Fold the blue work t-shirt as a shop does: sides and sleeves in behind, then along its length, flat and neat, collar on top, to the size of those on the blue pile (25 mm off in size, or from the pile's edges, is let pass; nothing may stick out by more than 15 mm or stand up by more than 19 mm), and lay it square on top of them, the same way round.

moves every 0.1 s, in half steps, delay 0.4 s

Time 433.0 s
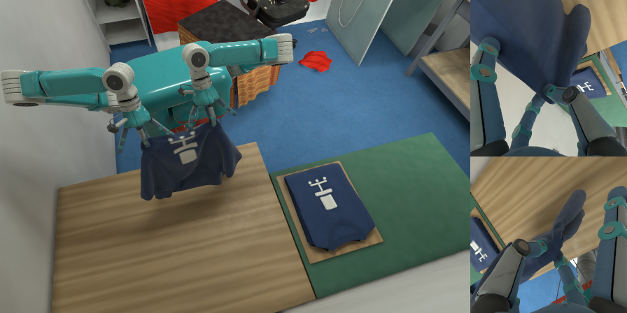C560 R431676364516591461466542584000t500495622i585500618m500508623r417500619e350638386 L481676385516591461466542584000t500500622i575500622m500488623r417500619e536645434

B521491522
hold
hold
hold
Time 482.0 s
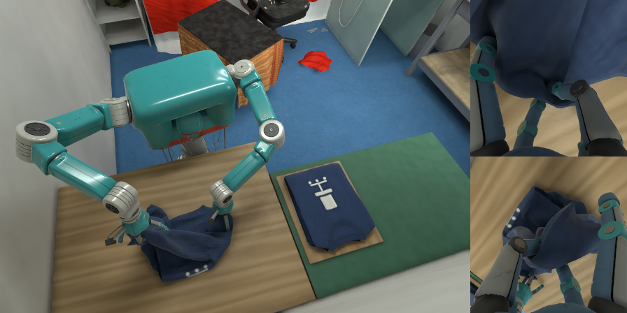C560 R427721303506597477481524595001t500492622i577500622m500507626r425500622e362654351 L489778341501600500403501476000t500507621i576500621m500495625r421500621e536707393

L500502502r501500500
Lr499500499
Lr499500499
Lr501500501
hold
Lr502500501
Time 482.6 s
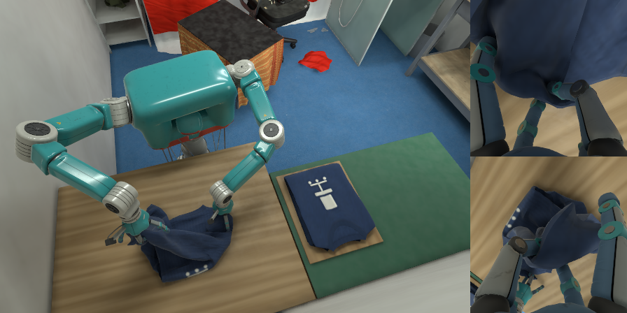C560 R427721303506597477481524595001t500492622i577500622m500507626r425500622e362654351 L489778341501600500403501476000t500507621i576500621m500495625r419500620e536707393

Lr498500499
hold
R498496500 L503500504r499500499
R498494500 L503494504500502500500r498500499
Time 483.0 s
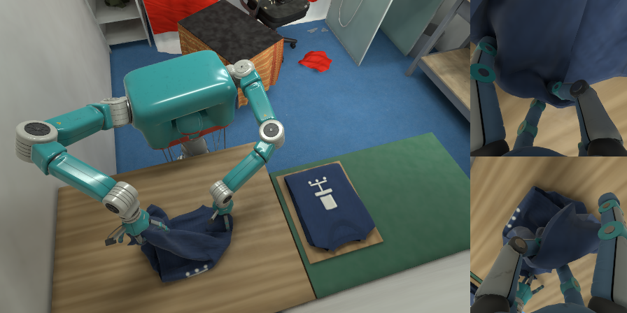C560 R427721303506597477481524595001t500492622i577500622m500507626r425500622e362654351 L489778341501600500403501476000t500507621i576500621m500495625r420500620e536707393

R496492501 L505488503500504500500
R496488501498498500500 L505480503500506500500r501500500
R494486501 L505474505498506500500r500500499
R492484501498498498500 L507470505498508500500r501500500
R492482499498498498500 L509466505500510498500r503500502
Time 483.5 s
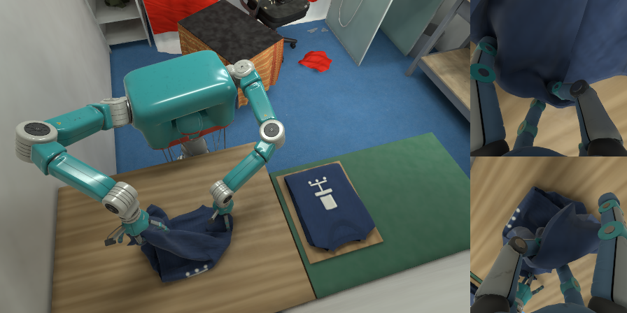C560 R426721303506597477481524595001t500492622i577500622m500507626r425500622e361654351 L489778341501600500403501476000t500507621i576500621m500495625r418500619e536707393

R492480499496498501500 L509460507500512498500r506500503
R490478500496496501500 L509454507498514500500r505500502
R490474501496496501500 L511450506498516500500r502500501
R488472500496496499500 L513446508498518498500r502500501
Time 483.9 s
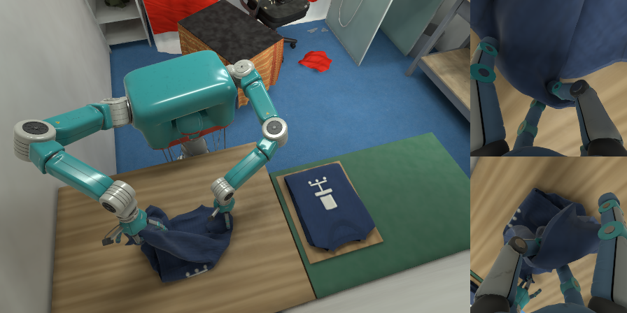C560 R425718302507597476480525595001t500492622i577500622m500507626r425500622e360654352 L490774342501600499402500481000t500507621i576500621m500495625r418500618e539704394

R488472498496496499500 L515442508498518498500r502500501
R488470498494496501500 L515442508498518498500
R488468500494496501500 L513442508498520498500
R488468500496496499500 L513442508498520498500
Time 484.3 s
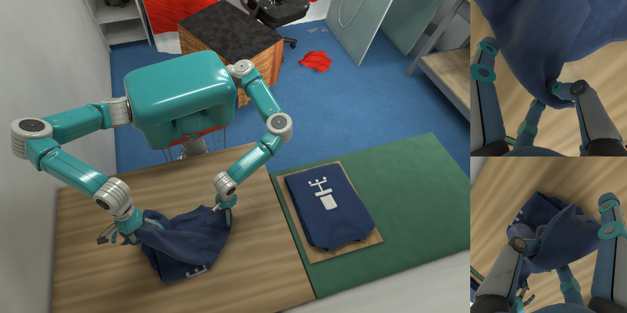C560 R423714302507596473478528593001t500492622i577500622m500507626r425500622e358653354 L493764343501600498400501492000t500507621i576500621m500495625r423500621e542698395

R488468500496498499500 L515442506498520498500
R488468500494498499500 L515444508500520498500
R490468500492498499500 L515444506498520498500
R490468500492498499500 L513446506495520497500
